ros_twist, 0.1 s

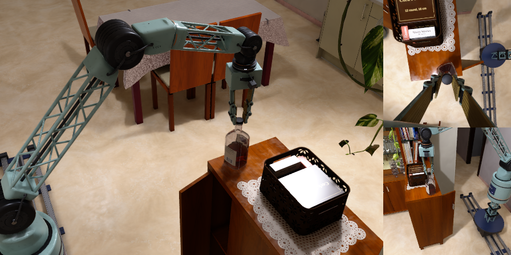R 930 21 1331, 0 0 -100, -97 25 0, 34. Camera 166 -1056 2344, 35 69 -63, 89 -45 0

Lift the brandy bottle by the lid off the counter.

twist: {linear: {x: 0.002, y: -0.004, z: -0.011}, angular: {x: -0.01, y: 0.01, z: -0.63}}
gripper: {position: 0.024}
